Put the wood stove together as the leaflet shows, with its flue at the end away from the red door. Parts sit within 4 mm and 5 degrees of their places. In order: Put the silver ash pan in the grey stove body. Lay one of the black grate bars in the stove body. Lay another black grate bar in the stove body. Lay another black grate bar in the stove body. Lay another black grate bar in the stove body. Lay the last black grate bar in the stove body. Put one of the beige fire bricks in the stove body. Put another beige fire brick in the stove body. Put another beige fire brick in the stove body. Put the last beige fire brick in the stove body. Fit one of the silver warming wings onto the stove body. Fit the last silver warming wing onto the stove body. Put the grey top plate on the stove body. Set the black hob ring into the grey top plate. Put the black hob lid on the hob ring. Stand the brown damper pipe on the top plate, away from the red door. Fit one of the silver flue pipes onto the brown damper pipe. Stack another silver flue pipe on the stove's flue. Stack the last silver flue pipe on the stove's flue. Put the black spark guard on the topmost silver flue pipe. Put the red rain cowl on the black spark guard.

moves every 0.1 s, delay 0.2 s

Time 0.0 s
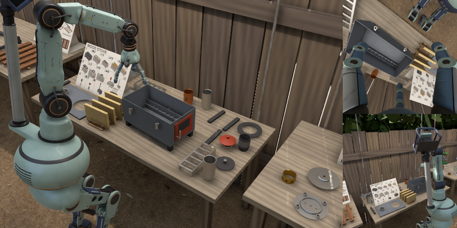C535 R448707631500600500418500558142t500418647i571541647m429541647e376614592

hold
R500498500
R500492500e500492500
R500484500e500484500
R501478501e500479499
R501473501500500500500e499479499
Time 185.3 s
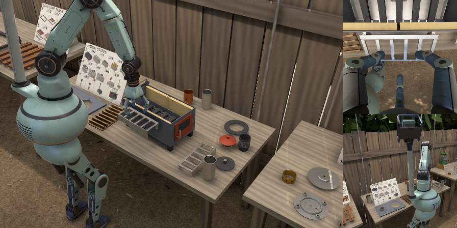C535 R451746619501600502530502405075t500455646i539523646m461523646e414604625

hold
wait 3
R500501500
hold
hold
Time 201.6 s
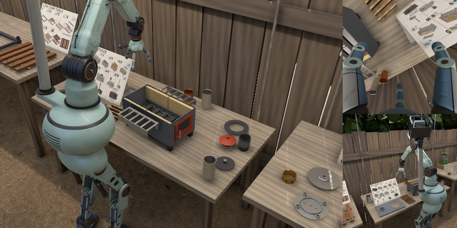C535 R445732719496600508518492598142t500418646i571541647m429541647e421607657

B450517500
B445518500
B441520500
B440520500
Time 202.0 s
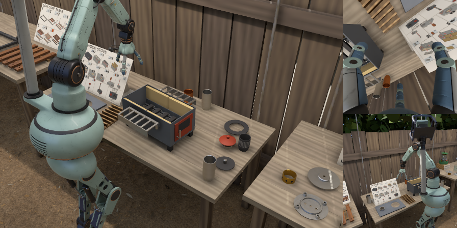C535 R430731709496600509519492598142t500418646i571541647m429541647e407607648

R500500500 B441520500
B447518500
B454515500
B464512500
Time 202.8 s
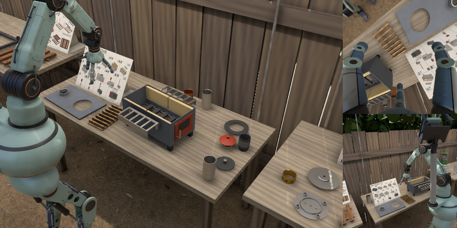C535 R393731683496600509519492598142t500418646i571541647m429541647e369607622

hold
hold
hold
hold
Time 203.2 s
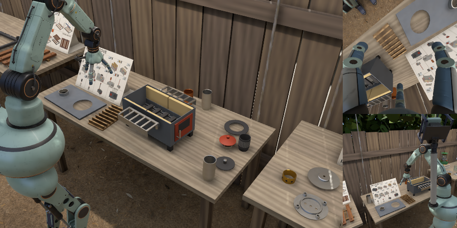C535 R393732683496600509519492598142t500418646i571541647m429541647e368607621

hold
R489501507500494500500
R476501515501487500500
R464502523501480501500
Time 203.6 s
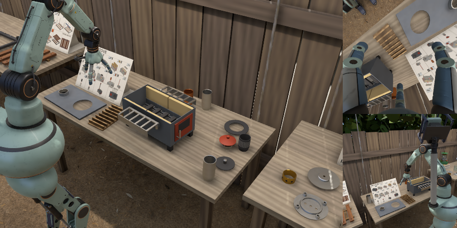C535 R392731683496600509519492598142t500418646i571541647m429541647e368607621

R455504529501475501500
R452508532502472501500
R452511532502471502500
R453514530501471502500
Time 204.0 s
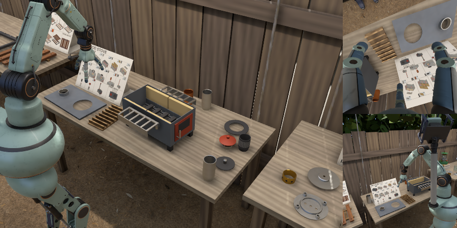C535 R378732692493599508491491599142t500418646i571541647m429541647e363609627

R454518530501471502500
R457523528501472503500
R459529527501471503500
R462536525501471502500
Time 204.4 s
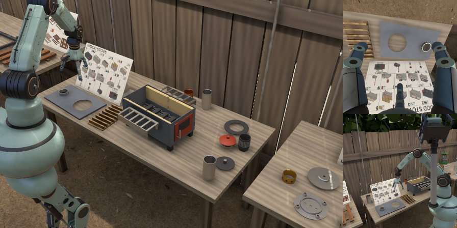C535 R357739705488599505450489586142t500418646i571541647m429541647e355618637

R465542523501472502500
R471549520501473502500
R477555516501475502500
R484559512501478502500
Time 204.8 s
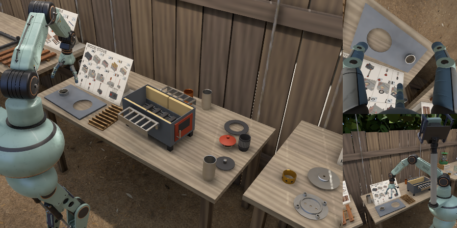C535 R339754716483599499418487556142t500418646i571541647m429541647e348635650

R490557508500482502500
R495545504500487501500
R499531501501493500500
R501515500501497500500
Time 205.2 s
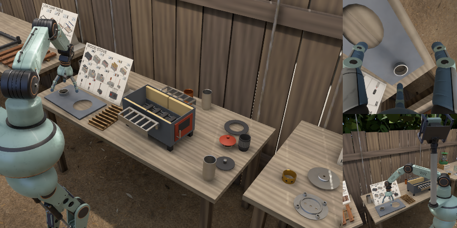C535 R332778721481598492405484526142t500418646i571541647m429541647e344660659

R501505500
hold
hold
R500507500
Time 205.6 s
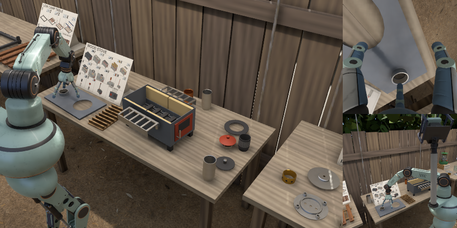C535 R331787721482598491403484519142t500418646i571541647m429541647e343667661

R499515500
R499520500500500501500
R500520501
R500518501
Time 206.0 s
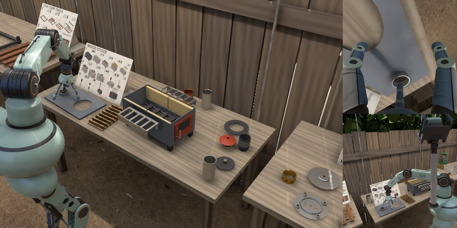C535 R331791721482598491403483519142t500418646i571541647m429541647e343670661

R500515500
R500508500
R500503500
hold
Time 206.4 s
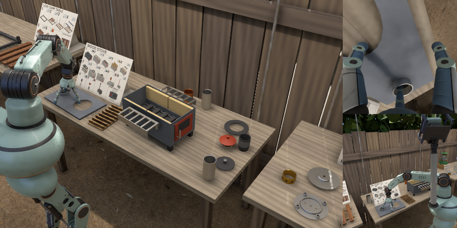C535 R331798721481598491403483519142t500417646i571541647m429541647e343678661

Rt500501501
Rt500507501i494497500m505497500
Rt500513501i489494500m511494500
Rt500513500i491495499
Rt500512500i492495499m509495499
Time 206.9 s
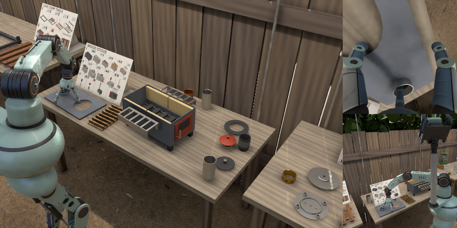C535 R331798721482598491403484519142t500418646i570540647m430540647e343678661

Rt500509500i491495499m505497500
Rt500508501i490494500m498501500
Rt500495501i490494500
Ri489494500
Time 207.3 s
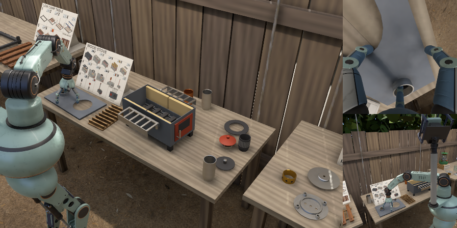C535 R331798721482598491403484519121t500430646i557533647m440535646e343678661

Ri490494500
Ri490494500
Rt500508500i495497500m507496502
Rt500520500i485491497m521487502
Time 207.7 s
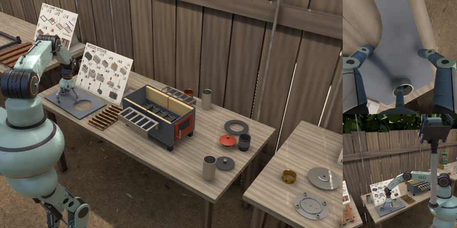C535 R331798721482598491403484519115t500427647i544526647m437537646e343678661

Rt500531500i474485492m534480499
Rt500531499i474485490m537477497
Rt500533498i480489492m538474495
Ri492495497m536471495
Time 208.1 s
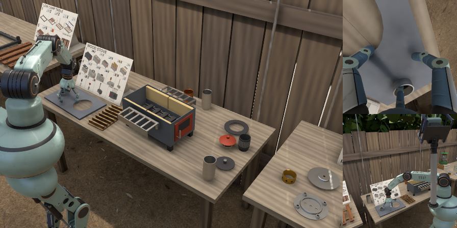C535 R331798721482598491403483519096t500433647i528516644m442536647e343678661

Ri498499501m534469495
Rm532467495
hold
R499499500501499501500
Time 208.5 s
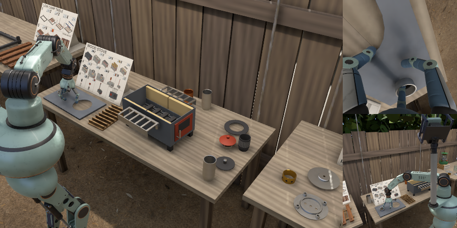C535 R331798721482598491403484520079t500436646i510506637m446540647e343679661

R500498500503499503500m530465495
R501497499506499506500
R502496499507499507500
R502496499507499508500
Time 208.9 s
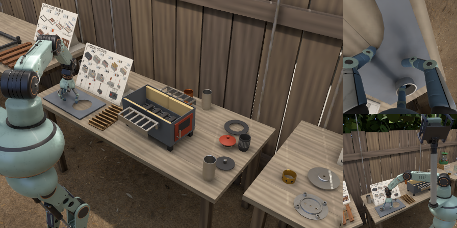C535 R331798721480598493404482519080t500435646i511506639m446540647e344678661

R502495499508499509500t500531498m530464495
R503495500508499509500
R503496500508499509500
R503495500508500510500m529463495
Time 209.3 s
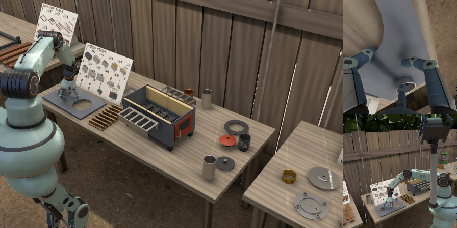C535 R331797720473596500405473517080t500435646i511506639m446540647e347673661

R503495500508500510500
R502496500508500509500
hold
Rm528462495
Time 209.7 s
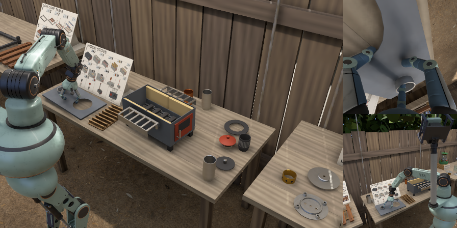C535 R332795720464593507408464514080t500436645i511506639m446540647e351669660

R500499501503499504500
hold
hold
R500499501i494496501m528462495
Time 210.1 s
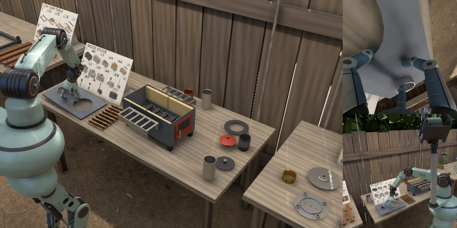C535 R333795720463592508409462513080t500436645i511506639m446540647e352669660

Ri489493492
Ri489493491
Ri489494491
Ri490494490
Ri490495489
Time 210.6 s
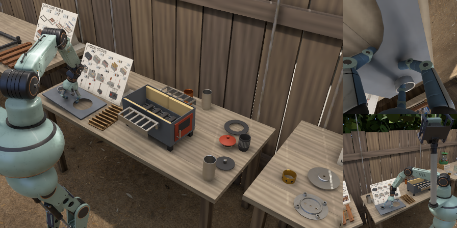C535 R333795720462592508409462513072t500436645i502501633m446540647e352669660

Ri491495489
Ri492495489
hold
hold
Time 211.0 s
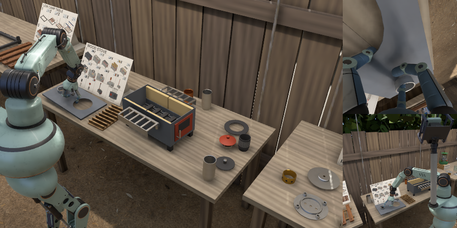C535 R333795720462592508409462513079t500436645i490494621m446540647e352669660

hold
hold
R500498500505500505500
R501497499507501506500
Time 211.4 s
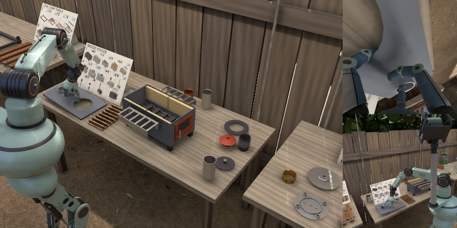C535 R333795720462592509409461513082t500437645i485491614m446538647e352669660

R502497499508501507500
R502496499507501507500
R502495499507501506500
R502495499507501506500
